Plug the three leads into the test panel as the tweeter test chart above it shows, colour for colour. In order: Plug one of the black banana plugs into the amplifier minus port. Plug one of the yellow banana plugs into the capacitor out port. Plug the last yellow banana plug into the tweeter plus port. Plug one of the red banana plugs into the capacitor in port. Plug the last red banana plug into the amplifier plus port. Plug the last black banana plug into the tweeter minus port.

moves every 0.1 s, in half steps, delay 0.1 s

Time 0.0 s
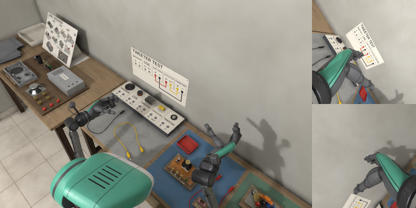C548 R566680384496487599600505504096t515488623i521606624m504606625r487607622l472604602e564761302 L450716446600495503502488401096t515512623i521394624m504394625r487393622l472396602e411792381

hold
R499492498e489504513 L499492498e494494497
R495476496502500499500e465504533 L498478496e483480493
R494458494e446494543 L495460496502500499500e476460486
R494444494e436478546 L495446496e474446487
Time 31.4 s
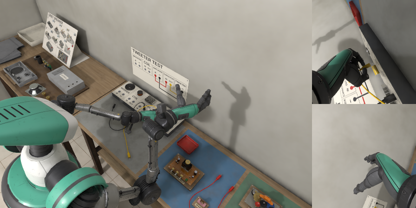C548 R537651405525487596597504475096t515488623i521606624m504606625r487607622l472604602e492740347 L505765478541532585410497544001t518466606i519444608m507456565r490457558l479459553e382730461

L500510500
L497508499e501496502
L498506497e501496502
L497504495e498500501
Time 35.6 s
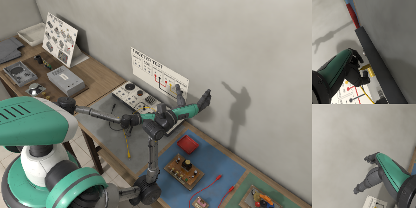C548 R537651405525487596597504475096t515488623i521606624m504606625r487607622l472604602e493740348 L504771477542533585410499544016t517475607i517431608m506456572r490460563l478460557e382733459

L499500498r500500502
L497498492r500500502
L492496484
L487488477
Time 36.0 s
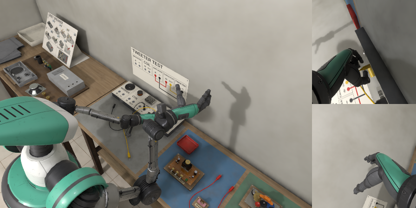C548 R537651405525487596597504475096t515488623i521606624m504606625r487607622l472604602e493740348 L504771477542533585410499544015t517474606i517431608m507457574r490460565l478460559e382733459

L485482474
L487468473
L487456473
L487444473
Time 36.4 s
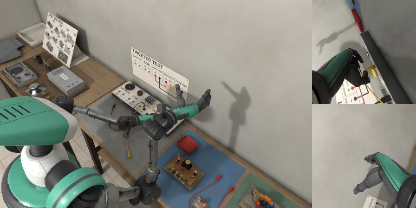C548 R537651405525487596597504475096t515488623i521606624m504606625r487607622l472604602e493740348 L501766471542533585410499544015t517474606i517431608m507457574r490460566l478460559e379733460

L487442473
L490448478492498498500e496478512
L493462486477492498500e501480509
L493472490467490498500
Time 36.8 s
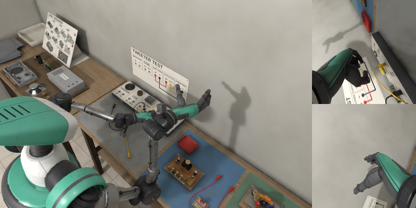C548 R537651405525487596597504475096t515488623i521606624m504606625r487607622l472604602e493740348 L498755466541536584410501544015t517474606i517431608m507457574r490460566l478460559e378729463

L491476487463488498500
L487480480464488500500
L482480473464490500500
L477482470462490501500
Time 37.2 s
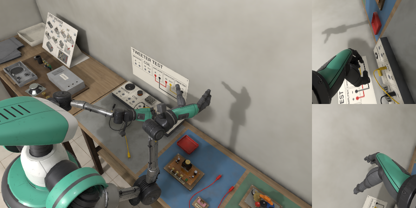C548 R537651405525487596597504475096t515488623i521606624m504606625r487607622l472604602e492740347 L496752462535555575407512535015t517474606i517431608m507457574r490460566l478460559e378727464

L473484467462490501500
L470488462462490501500
L468490456462490501500
L466494453463490503500e489502502
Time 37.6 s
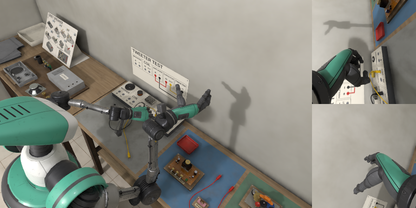C548 R537651405525487596597504475096t515488623i521606624m504606625r487607622l472604602e492740347 L490750454531574560405519525015t517474606i517431608m507457574r490460566l478460559e376727464

L464498450462490504500e488502503
L460500447462490504500
L459502446462490504500
L459506446463490506500
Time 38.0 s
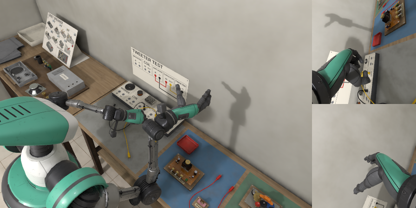C548 R537651405525487596597504475096t515488623i521606624m504606625r487607622l472604602e493740348 L482750443526588541403522512015t517474606i517431608m507457574r490460566l478460559e373728464

L459512446463490506500
L459516446464490507500
L462520446464492507500
L463526448464492507500
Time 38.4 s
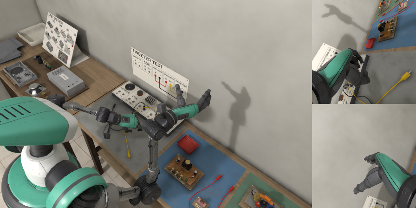C548 R537651405525487596597504475096t515488623i521606624m504606625r487607622l472604602e493740348 L474753431520596518402520500015t517474606i517431608m507457574r490460566l478460559e369731463

L463530452462490508500
L467536457462488508500
L471542464463488510500
L476550468465490509500e471516488
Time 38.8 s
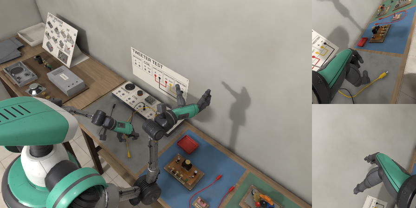C548 R537651405525487596597504475096t515488623i521606624m504606625r487607622l472604602e493740348 L467758422515599497402515490015t517474606i517431608m507457574r490460566l478460559e364736461

L482554476465490509500
L486554486468490509500
L491550494472490509500
L496536498483494507500
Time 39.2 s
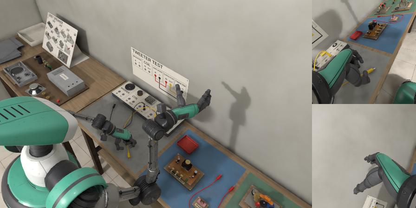C548 R537651405525487596597504475096t515488623i521606624m504606625r487607622l472604602e493740347 L463770416509596472402503479015t517474606i517431608m507457574r490460566l478460559e358740458

hold
L499502498498500501500
hold
L500500500
L504512502500498500500
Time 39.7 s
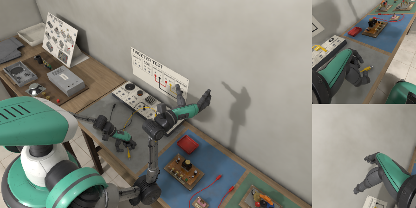C548 R537651405525487596597504475096t515488623i521606624m504606625r487607622l472604602e493740347 L463773415508594467403500477015t517474606i517431608m507457574r490460566l478460559e357741457

L509536506
L512548507500498500500
L509546506
L504538502500498500500
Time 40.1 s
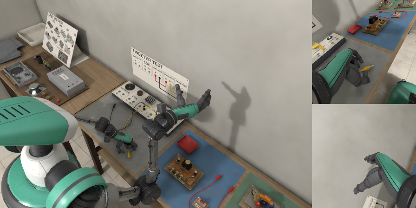C548 R537651405525487596597504475096t515488623i521606624m504606625r487607622l472604602e493740347 L464779416508594467403500476015t517474606i517431608m507457574r490460566l478460559e357743456

L500532500
L500522500
hold
hold
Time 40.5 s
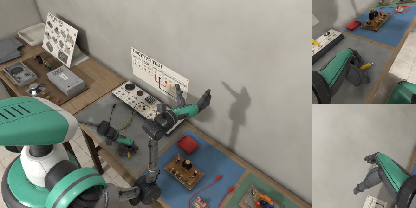C548 R537651405525487596597504475096t515488623i521606624m504606625r487607622l472604602e493740347 L465785417508594467403499475015t517474606i517431608m507457574r490460566l478460559e357745454

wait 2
L500500500t500497500i500503500
L500502500t500495500i500505500
Li500505500
Li501505500
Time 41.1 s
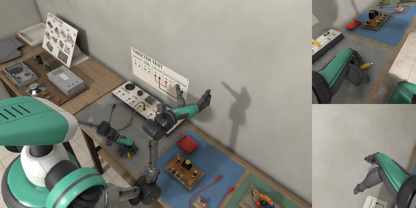C548 R537651405525487596597504475096t515488623i521606624m504606625r487607622l472604602e493740347 L465786417508594467403500475011t517472606i517434608m507457574r490460566l478460559e357745454

Li501505500
Lt500499500i501505500
Lt500498500i500505500
Lt500497500i500505500
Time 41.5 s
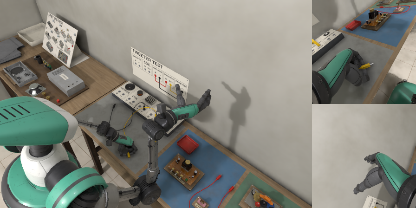C548 R537651405525487596597504475096t515488623i521606624m504606625r487607622l472604602e492740347 L465786417508594467403500475006t518470606i518440608m507457574r490460566l478460559e357745454

Lt500496500i501505500
Lt500499499i500501499
L500494500t500498499i500503498m500500499r500500499
L500486500t501495497i501505496m500500497r500500497l501500498
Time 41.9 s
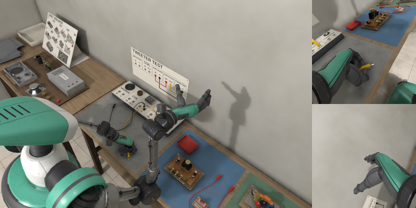C548 R537651405525487596597504475096t515488623i521606624m504606625r487607622l472604602e493740347 L465786417508594467403500475003t518468607i518442608m507457574r490460566l478460559e357745454

L500476500t501494497i502507496
L499472498502500499500i501506497m500500497r500500497l501499497
L500464500508504497500t500496498i501505498m500500497r500500497
L503452501517508496500t500498499i500503499m500500497l500500498
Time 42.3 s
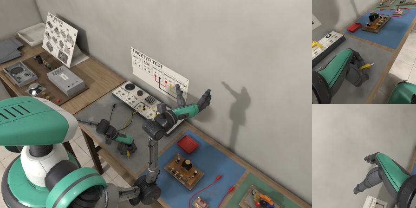C548 R537651405525487596597504475096t515488623i521606624m504606625r487607622l472604602e493740347 L465782417508594468403500475001t518466606i519444607m507457571r490460563l479460556e357744455

L511436505527512494500m500500497r500500497l500500498
L518428509533516492500m500500497l500500498
L526428517536516493500m500499498r500499498e543470522
L531434521538516492500e545468521
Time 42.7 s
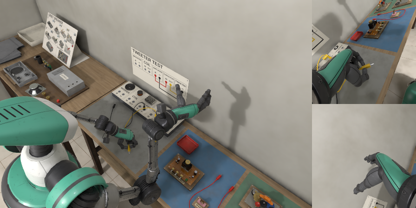C548 R537651405525487596597504475096t515488623i521606624m504606625r487607622l472604602e493740347 L467769419511598485401509485001t518466606i519443608m507457567r490460560l479460554e361741457

L536442529538516492500
L542448534536518493500
L547456541536518493500
L550462543538516492500r500499499
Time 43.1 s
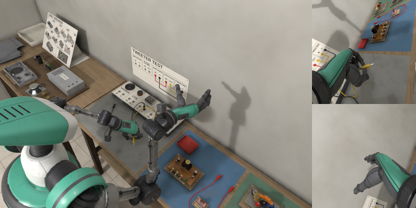C548 R537651405525487596597504475096t515488623i521606624m504606625r487607622l472604602e493740347 L474759425515599507401515498002t518466606i519443608m507456566r490459559l479460554e370735461

L553468547538516492500t500497498i501505498m500500499l500499499
L555472547538516492500t500496498m500499498r500499498l500499498
L556480552538516492500t500495497i501506497
L559486552537516490500i501507497m500499498r500499498
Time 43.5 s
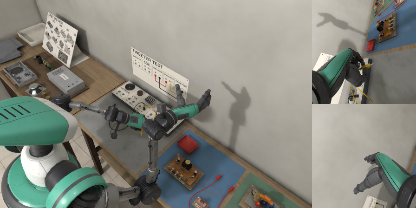C548 R537651405525487596597504475096t515488623i521606624m504606625r487607622l472604602e493740348 L486751436523592533403519516002t518466606i519443608m507455565r490458558l478459552e378729462

L558490555537516490500t500494496i501507496m500500498
L558496550538518492500l500500499e523480502
L556500552538518492500t500494497
L555504550538518492500
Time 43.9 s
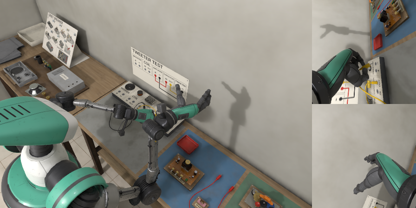C548 R537651405525487596597504475096t515488623i521606624m504606625r487607622l472604602e493740348 L497749447532581549406518530001t518466606i519444608m507455563r490457556l478459552e383726463

L551512548535518491500
L547514545535516491500
L542520542537516490500
L539522537538518492500
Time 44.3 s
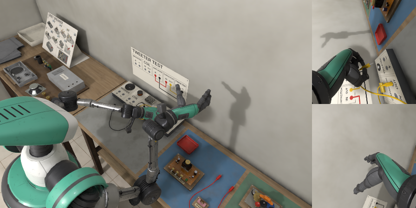C548 R537651405525487596597504475096t515488623i521606624m504606625r487607622l472604602e493740347 L510751458543562565412512546001t518466606i519444608m507455563r490457556l478459551e387724462

L533528531538518492500
L528528527535518491500
L519528518529514493500
L511522512524512493500t500496498i501505498
